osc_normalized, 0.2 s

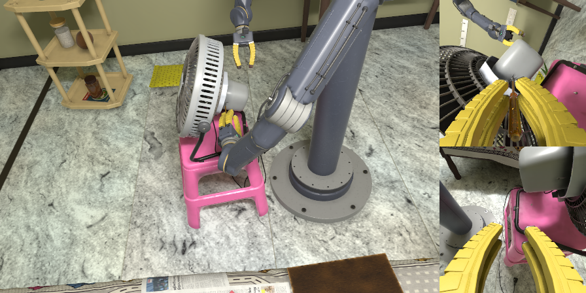R 370 -202 658, 0 77 -64, 100 0 0, 35. L 452 139 679, -1 -100 -3, -41 3 -91, 10. Camera 424 1111 1589, 6 -67 -74, -100 2 -10

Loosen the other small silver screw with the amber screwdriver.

[0.000, 0.000, 0.000, 0.000, 0.000, 0.000, 0.39, 0.024, 0.003, 0.024, -0.013, 0.605, 0.004, 1.00]
